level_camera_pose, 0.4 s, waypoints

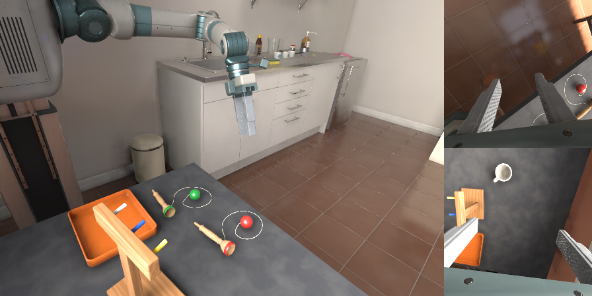R -209 73 77, 0 100 0, -72 0 -69, 128. L 94 322 692, 21 93 -32, 30 -37 -88, 55. Camera 456, 2 49 87, 100 -4 0
R448518269500600500428500431128 L524580423521593468530463412055

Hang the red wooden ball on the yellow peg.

L509582406519581445518442420055
